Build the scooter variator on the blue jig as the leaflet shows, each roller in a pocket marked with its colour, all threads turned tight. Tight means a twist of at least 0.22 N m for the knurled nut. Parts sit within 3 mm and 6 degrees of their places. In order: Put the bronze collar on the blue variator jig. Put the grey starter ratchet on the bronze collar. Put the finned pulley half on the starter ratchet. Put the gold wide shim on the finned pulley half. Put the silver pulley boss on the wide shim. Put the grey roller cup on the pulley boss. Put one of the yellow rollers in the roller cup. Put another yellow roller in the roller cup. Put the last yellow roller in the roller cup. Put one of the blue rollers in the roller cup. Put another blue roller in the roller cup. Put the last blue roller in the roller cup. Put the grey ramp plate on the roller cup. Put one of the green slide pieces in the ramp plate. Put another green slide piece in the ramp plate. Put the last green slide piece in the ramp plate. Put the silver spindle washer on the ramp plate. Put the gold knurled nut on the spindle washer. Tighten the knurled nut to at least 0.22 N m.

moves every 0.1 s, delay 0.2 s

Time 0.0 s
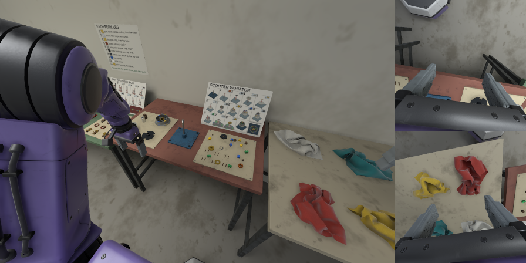C541 R638582299500600500407500536094e625549219 L431617348500600500407500535094e460515284 E521541

hold
B500500502
B501500509
B501500518
B502500528
R498500502 L498501500 B503500537
B504500546
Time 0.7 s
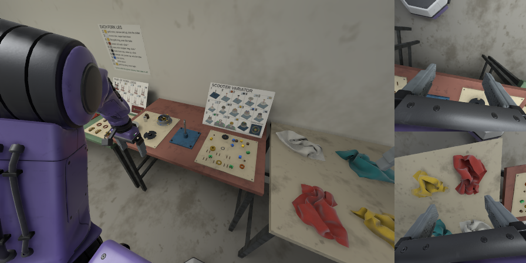C541 R638582299500600500407500536094e624549220 L431617348500600500407500535094e459515284 E521541

B504500554
L499500500 B504500561
R499499500 B505500567
B505500573
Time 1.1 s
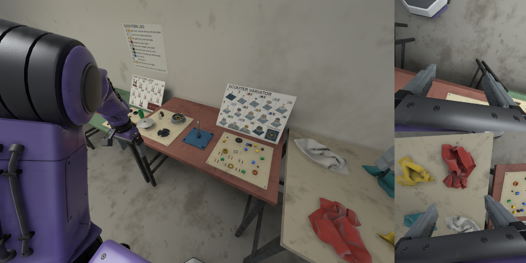C541 R637582300500600500407500536094e624549219 L431617348500600500406500535094e459515284 E521541

R499499501 L499500500 B506500578
B506501583
B507501586
B507501588
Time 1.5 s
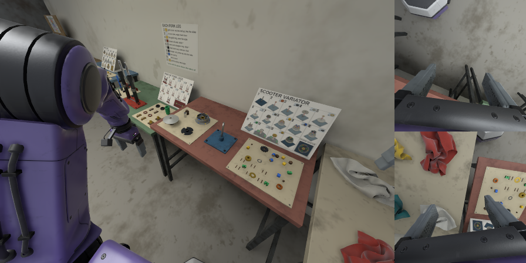C541 R637582300500600500407500536094e624549220 L430617348500600500406500535094e459515284 E521541

R499500500 L499500499 B507501588
B506501588
B506501587
B506501586
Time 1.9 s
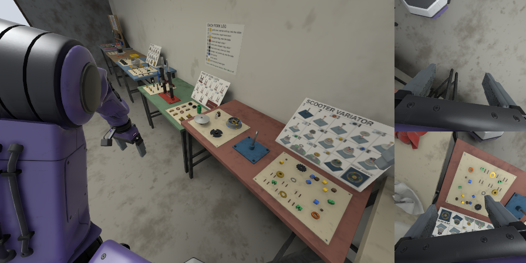C541 R637582300500600500407500536094e624549220 L430617348500600500406500535094e459515284 E521541

B506501582
B506501578
B506501573
B505500567
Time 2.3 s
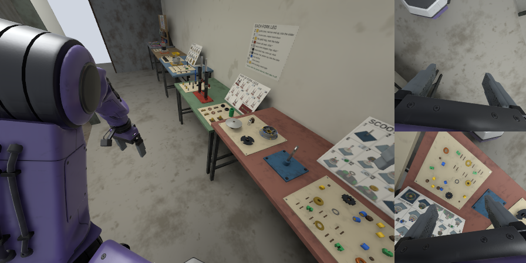C541 R637582300500600500407500536094e625549220 L430617347500600500406500535094e459515284 E521541

L501500500 B504500560
R501499498 B504500553
B503500546
B503500537
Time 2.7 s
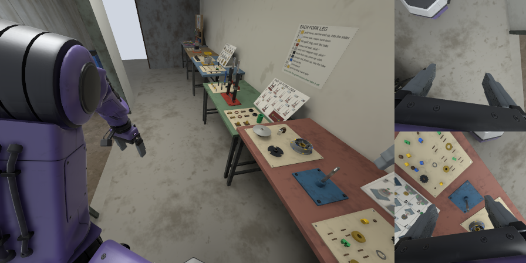C541 R637582300500600500407500536094e625549220 L430617347500600500406500535094e459515284 E521541

L501499500 B502500527
L501499500 B501500518
R501500499 B500500509
R501500498 L501499500 B504500503
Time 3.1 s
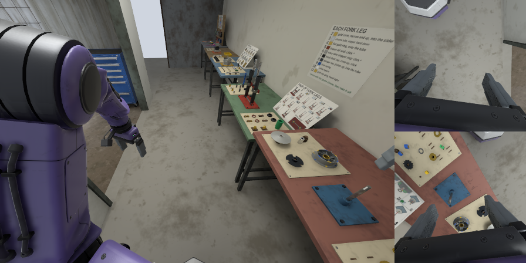C541 R638581300500600500407500536094e625549220 L431617348500600500406500535094e460515284 E521541

R501500498 B512500499
B522500499
L501502503 B533500499
B542500499
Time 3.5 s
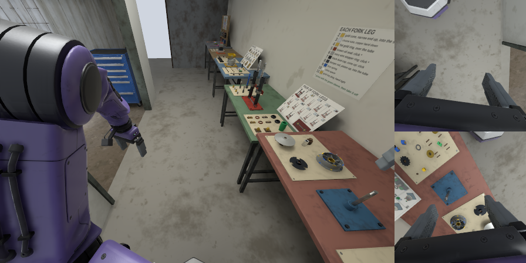C540 R638581300500600501407500536094e625549221 L431616348500600500407500535094e460515285 E521541

B551500499
B558500499
B564500499
B569500499
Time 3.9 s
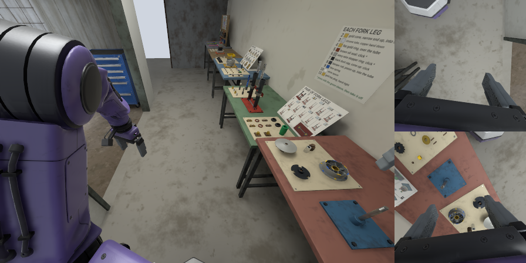C541 R638581299500600500407500536094e625549220 L431617348500600500407500535094e460515284 E521541

B572500500
B574500500
B574500500
B573500500
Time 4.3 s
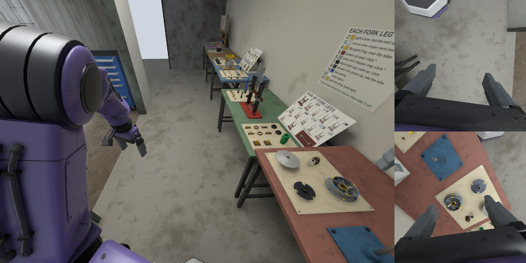C541 R638581299500600500407500536094e625549219 L431617348500600500407500535094e460515284 E521541

B569500500
B564500500
B558500500
B552500500
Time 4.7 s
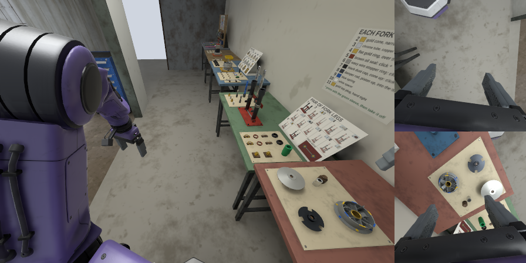C541 R638582299500600500407500536094e625549219 L431617348500600500406500535094e460515284 E521541

B543500500
B534500500
B523500500
B513500500
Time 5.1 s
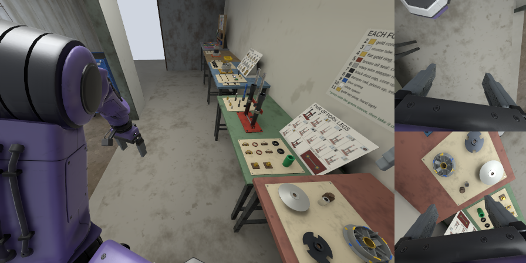C541 R638582299500600500407500536094e624549219 L431617348500600500406500535094e459515284 E521541

B504500498
B501500493
B501500484
B502500474
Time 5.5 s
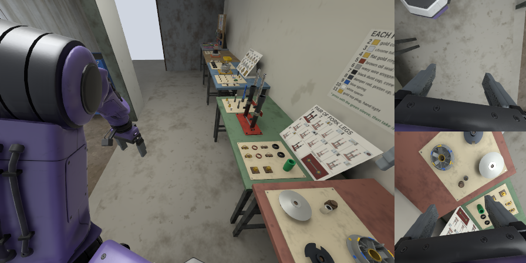C541 R638582299500600500407500536094e624549219 L431617348500600500406500535094e460515284 E521541

R502501501 L502500502 B502500464
R502501499 L502500501 B503500455
B504500447
L501499499 B505500440
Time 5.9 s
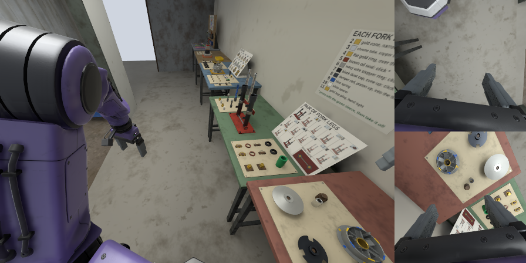C541 R638581299500600500407500536094e625549219 L431617348500600500406500535094e460515284 E521541

L501500500 B505500433
B505500427
R501500499 L501500500 B506500422
B507500418
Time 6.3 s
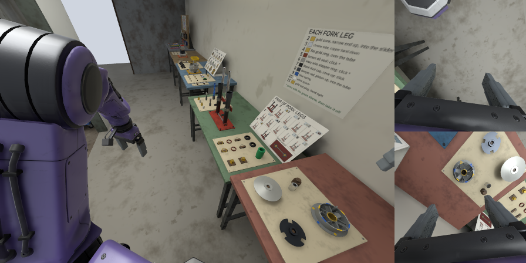C541 R638581299500600500407500536094e625549219 L431617348500600500407500535094e460515284 E521541

B507500414
B506499412
L500500500 B506499411
B507499411
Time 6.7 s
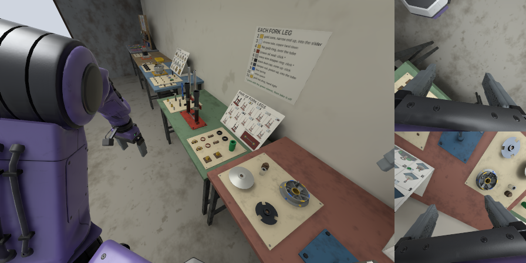C541 R638582299500600500407500536094e625549219 L431617348500600500407500535094e460515284 E521541

B507499412
B507499413
B506499417
B506500421
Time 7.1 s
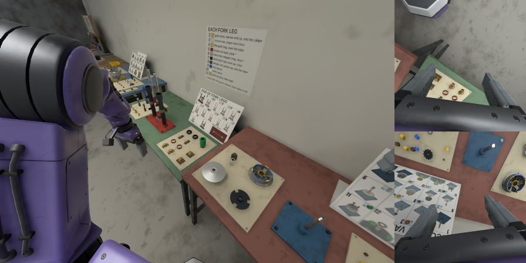C541 R638581299500600500407500536094e625549219 L431617348500600500407500535094e460515284 E521541

B506500426
B505500431
B505500438
B504500446
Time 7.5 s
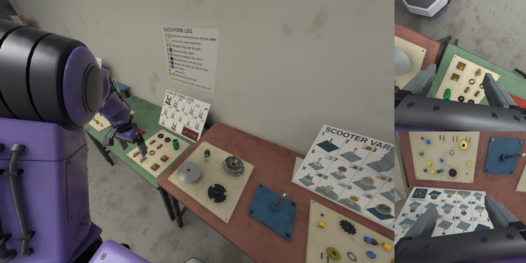C541 R638582299500600500407500536094e625549219 L431617348500600500406500535094e460515284 E521541

R499499500 B504500455
R498500501 L499500500 B503500463
L498500499 B502500472
B501500480
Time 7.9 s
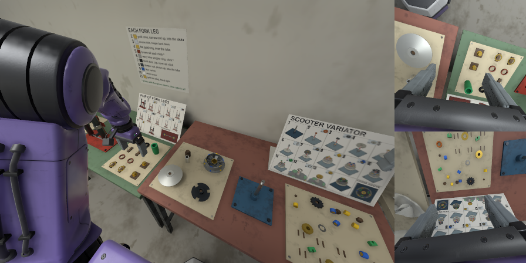C541 R638582299500600500407500536094e625549219 L431617348500600500406500535094e460515284 E521541

R499499501 B501500490
R499499501 L498500499
hold
hold
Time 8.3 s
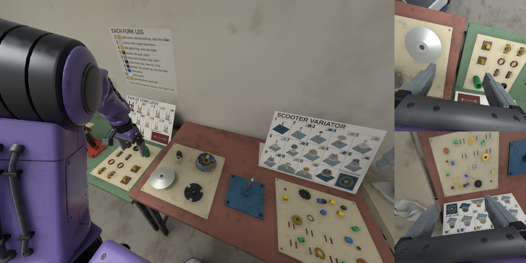C541 R638582299500600500407500536094e625549219 L431617348500600500407500535094e460515284 E521541

hold
hold
hold
hold
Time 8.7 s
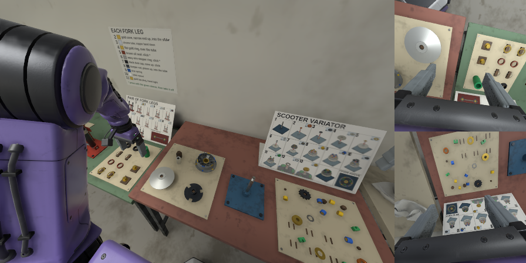C541 R638581299500600500407500536094e625549219 L431617348500600500406500535094e460515284 E521541

hold
E488505
E461516
E428529
E403539
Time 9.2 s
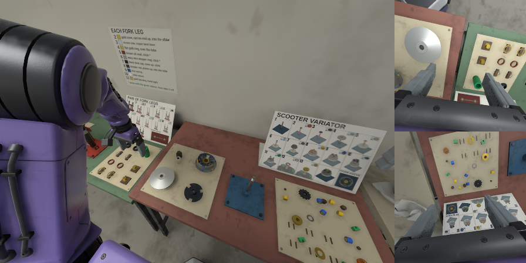C541 R637581300500600500406500535094e625549220 L430617347500600500406500535094e459515284 E520541

E398541
E416534
hold
hold
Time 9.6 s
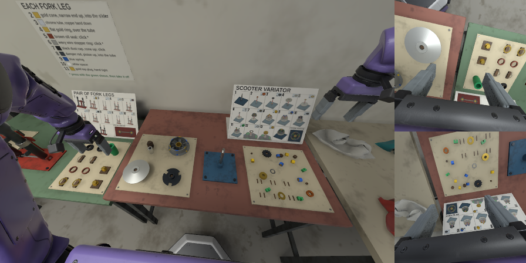C548 R607579342500600500400500503094e621546262 L396614320500600500400500503094e443512269 E502548

hold
hold
hold
hold
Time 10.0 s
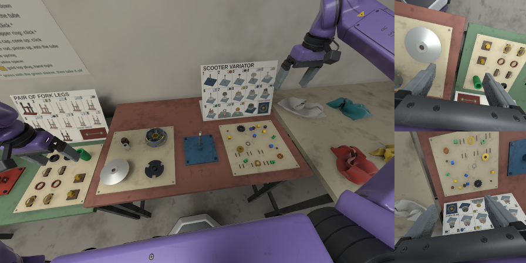C553 R585577360500600500401500485094e613544283 L381612301500600500401500485094e437511259 E492553

hold
R501506496498496500460 L500501501501504500460
R503514492496490499460 L501503502503510500460
R507529483493481498463 L503507504507520500461
R511540477490473496500 L504510505510528500500
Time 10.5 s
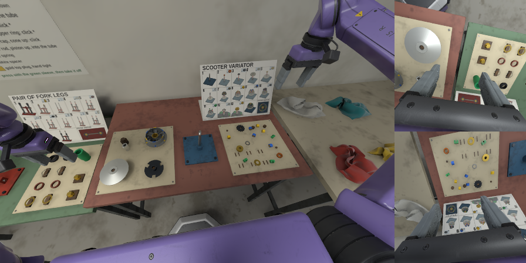C553 R585578359500600499402500483064e613544284 L381613301500600501401500487064e437511259 E491553

R514549471488466494500 L505512506512535499500
R515553469487463493500 L506512506512538498500
R515554469487462491500 L507513507512539496500
R515554470488462490500 L508513506512539494500e452505475
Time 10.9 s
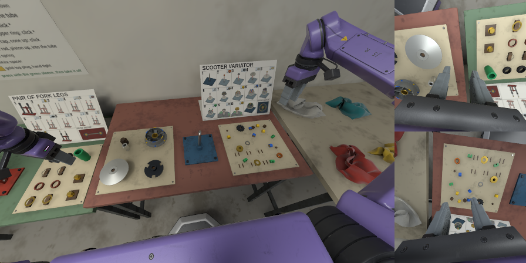C553 R589592351508599489413501451042e616548281 L382616302503599512402500521040e430509253 E491553

R516554471490462488500 L508513505512539493500
R516554472491462488500 L508512505511539492500
R517553473493462486500 L509512504509539491500
R517552474494463486500 L509512503508538490500
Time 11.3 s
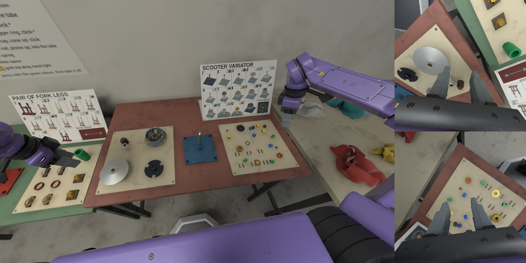C553 R595612341527595483444501417042e621553278 L385621304518596521423500564040e414510244 E491553

R516550476496465486500 L509512502506538489500
R514546479498468487500 L509512501505538488500
R511539483499472489500 L508511501504537488500e467531510
R508531486500478491500 L507511500503534489500
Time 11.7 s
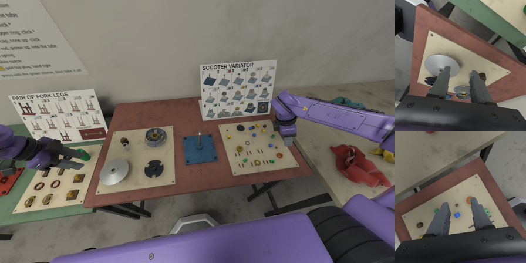C553 R601630332548587494486501401042e625559273 L388625306539591516461500592040e397518240 E491553

R505522491500484494500 L506509499501528490500
R503514494501490496500 L505507499500522492500
R502507497 L503505499500515495500
L502503500500510497500
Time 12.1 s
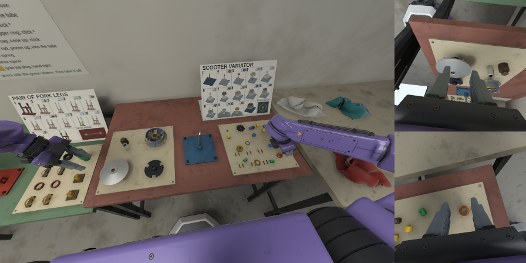C553 R603640327557582507512501401042e628566268 L391628305554584500500500600040e386528244 E491553

L501501500500505498500
R500500500500500500500
R500500500 L500500500
hold
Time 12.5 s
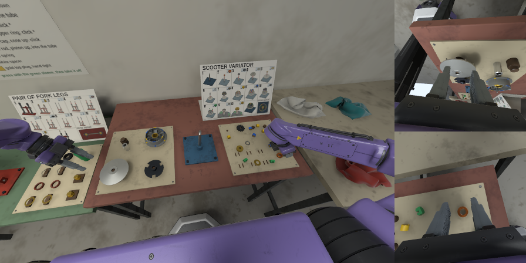C553 R604642327558581510515501401042e629568267 L391629305557582493512500599040e384533247 E491553

hold
R500509500499500501500
R500518500
R500524500499501501500
R500522500 L500500500
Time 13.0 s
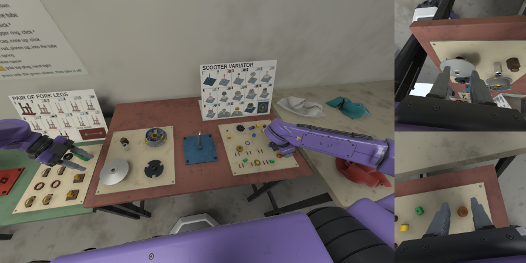C553 R604643327557582509515501401042e629568267 L391630305557582493512500599040e384533247 E491553

R500515500
R500509499
hold
hold
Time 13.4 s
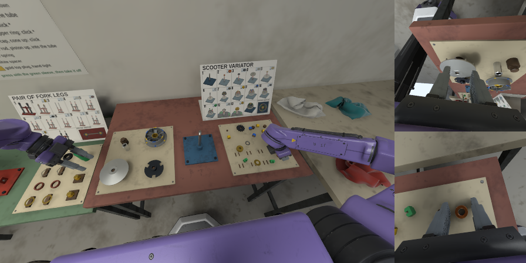C553 R604650327557582508514500401042e627567271 L391630305557582493512500599040e384533247 E491553

hold
R500500501499500500460
R500500500499500500460
R500500500500500500460
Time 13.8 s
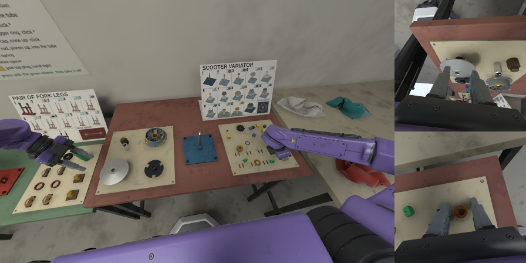C553 R604651327557582508514500401042e627567271 L391630305557582493512500599040e384533247 E491553

hold
hold
hold
R500488500
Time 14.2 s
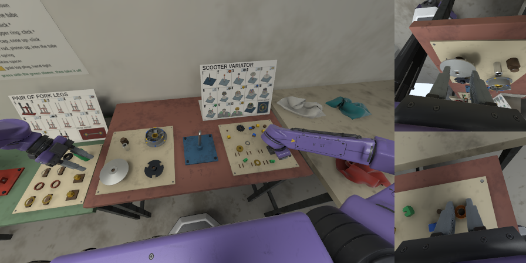C553 R604651327557582508514500401025e627567271 L391630305557582493512500599040e384533247 E491553

R498476501500499500500
R489469502500496500500
R477470503499493499500
R461474505499488499500
R449477508500485500500
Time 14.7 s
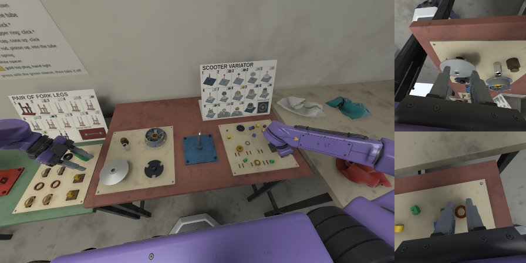C553 R603644327556582509515501401025e628567269 L391629305557582493512500599040e383533247 E491553

R441479508500482501500
R439480508500481501500
R439480508500481501500
R438480508500481501500
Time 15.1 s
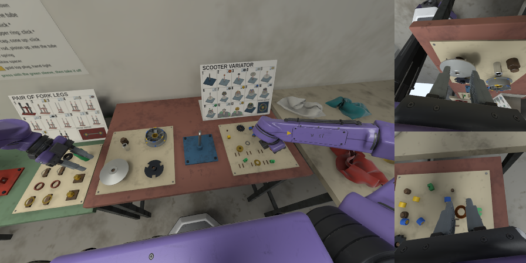C553 R587636329555582518531500405025e622557278 L391630305557582493512500599040e384533247 E491553

R438479509500481501500
R438479509500481501500
R438479509500481501500
R438480508500482501500
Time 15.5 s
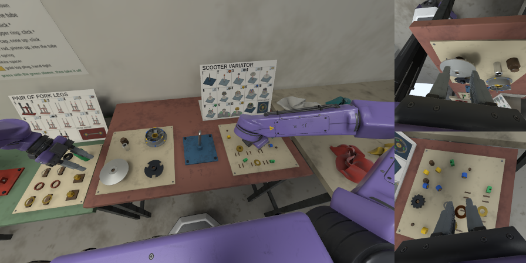C553 R566629332549582530552500415025e610548290 L391630305557582493512500599040e384533247 E491553

R437479508500481501500
R437479508500481501500
R437479508500481501500
R438480508500481501500
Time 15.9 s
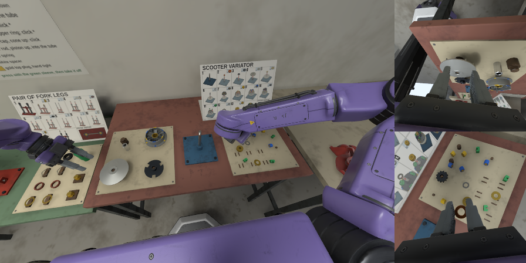C553 R544622335542582540570500428025e597543298 L391630305557582493512500599040e384533247 E491553

R441482508500482500500
R445484507500483501500
R451489506500486501500
R458494505500488501500
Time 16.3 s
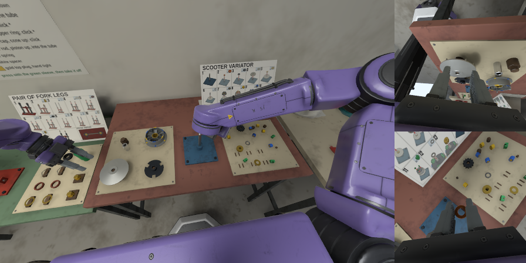C553 R522615337532582548584499446025e583539303 L391630305557582493512500599040e384533247 E491553

R469498505500490501500
R478499504500493501500
R488499502
R495500501501498500500
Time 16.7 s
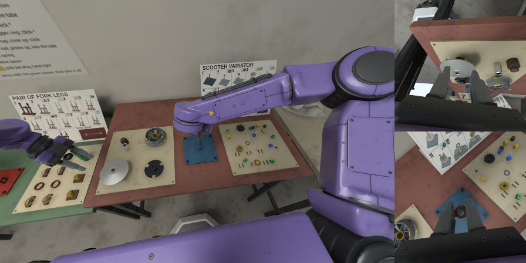C553 R507612339524582552591499459025e573538305 L391630305557582493512500599040e384533247 E491553

R499500500
hold
hold
R500501500
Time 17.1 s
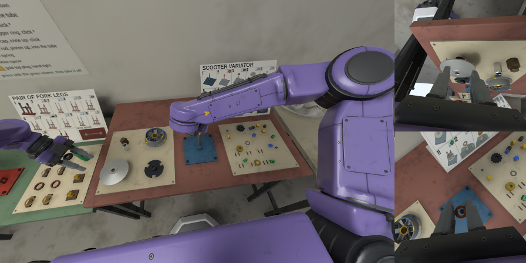C553 R504612339521582553593500463025e571539306 L391630305557582493512500599040e384533247 E491553

R501503500
R501507500
R501509501
R500512501
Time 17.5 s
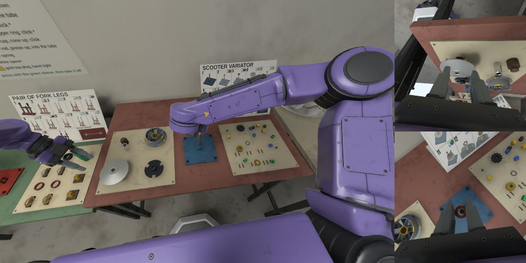C553 R504613339521582553593500463025e571539306 L391630305557582493512500599040e384533247 E491553

R500515500
R500523500
R500531500
R500538500
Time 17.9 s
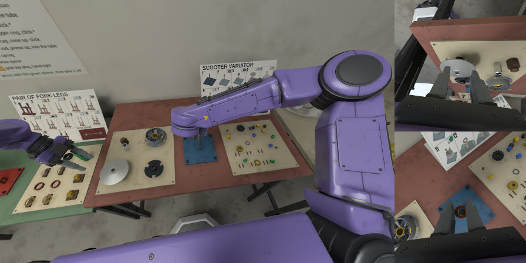C553 R504617339521582553593500463025e570541307 L391630305557582493512500599040e384533247 E491553

R500541500
R500542500
R500541500
R500535499
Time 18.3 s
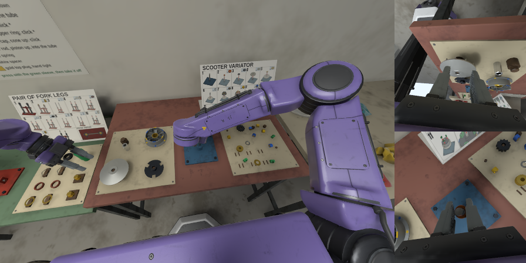C553 R504630340522582553593500463024e568547311 L391630305557582493512500599040e384533247 E491553

R500528499
R500516500
R500507500
hold
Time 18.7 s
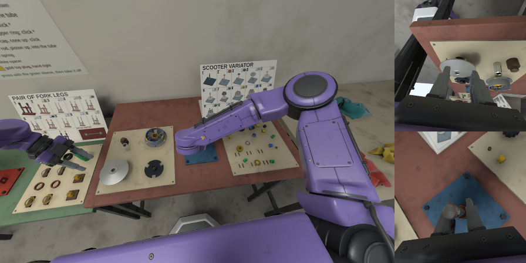C553 R504642339521582553593500463024e565554313 L391630305557582493512500599040e384533247 E491553

hold
R501502500499500500500
R500500501500500500500
hold
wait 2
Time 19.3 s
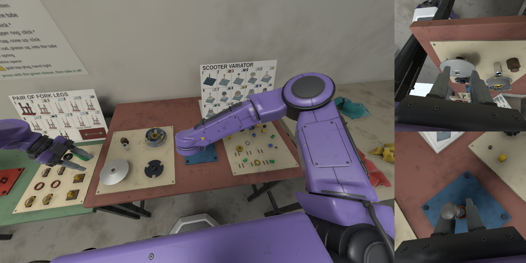C553 R504642340521582554593500463024e564555314 L391630305557582493512500599040e384533248 E491553

R500500500
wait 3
R500500500500500500512
hold
hold
R500498498
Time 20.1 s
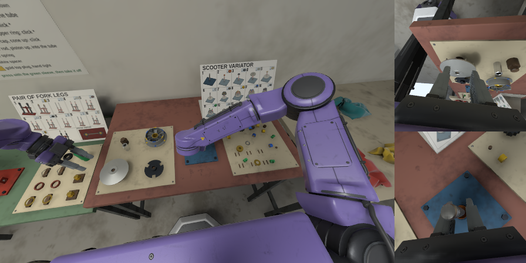C553 R504642340521582554593500463036e564555314 L391630305557582493512500599040e384533247 E491553

R499494494499500500500
R496485488
R493474482
R494462482
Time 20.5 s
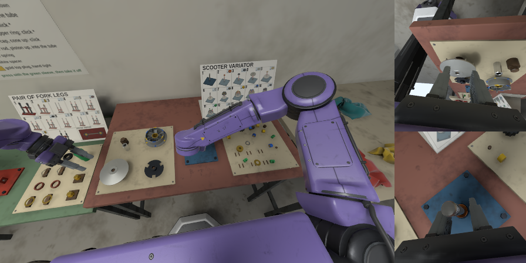C553 R504641338522582553593500463036e564554314 L391630305557582493512500599040e384533247 E491553

R498454486500499500524
R505448495500497500500
R510445503500496500500
R515452509500495500500
